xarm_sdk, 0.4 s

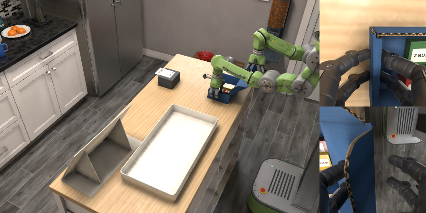R 401 -31 1039, -6 11 -99, -100 1 6, 38, tips 18 -23 147, 18 31 146, -18 29 146, -18 -22 146. L 582 107 923, 0 -10 -99, 0 -99 10, 5, tips 19 12 146, 18 -9 146, -18 -9 146, -18 12 146. Base. Camera 95 1631 2133, 39 -66 -64, -87 -50 -1
right.set_servo_cartesian([401.4, -31.0, 1038.8, 176.4, 6.4, -91.0])
right.set_gripper_position(255)
right.move_thumb(18.0, -23.3, 146.9)
right.move_index(18.4, 30.5, 146.4)
right.move_middle(-18.4, 29.3, 146.1)
right.move_ring(-18.4, -22.0, 146.4)
left.set_servo_cartesian([582.3, 107.1, 923.0, 174.1, 0.2, -0.1])
left.set_gripper_position(35)
left.move_thumb(18.7, 11.8, 146.0)
left.move_index(18.4, -9.4, 146.2)
left.move_middle(-18.4, -9.1, 146.1)
left.move_ring(-18.4, 12.1, 146.1)
base.move(0.0, 0.0, 0.0)

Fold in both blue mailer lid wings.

right.set_servo_cartesian([414.5, -78.4, 1085.6, 188.5, 9.1, -93.8])
right.set_gripper_position(277)
right.move_thumb(18.0, -28.2, 147.0)
right.move_index(18.4, 28.7, 147.0)
right.move_middle(-18.4, 28.4, 146.7)
right.move_ring(-18.4, -27.7, 146.7)
left.set_servo_cartesian([581.9, 106.9, 925.5, 174.1, 0.2, -0.2])
left.set_gripper_position(88)
left.move_thumb(18.7, 16.9, 146.2)
left.move_index(18.4, -15.5, 146.4)
left.move_middle(-18.4, -15.2, 146.3)
left.move_ring(-18.4, 16.8, 146.3)
base.move(0.0, -0.1, 0.0)
